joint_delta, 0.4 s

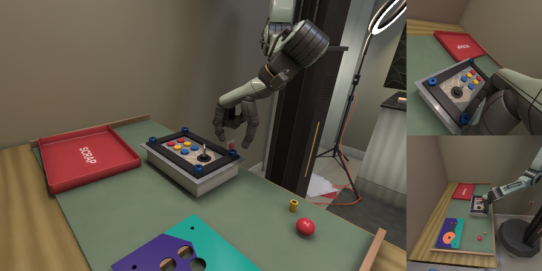R joints -65 17 79 -35 -110 106, 383 375 922, 0 0 -100, 65 -76 0, 28, tips 19 23 149, 19 89 150, 8 53 89, -13 49 80. Torso joints 813. Base. Camera 608 860 1166, -26 -87 -41, -96 27 3

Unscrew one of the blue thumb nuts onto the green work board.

R503514446516510559492t500505500i501493500m500499501r500500500 B500500500
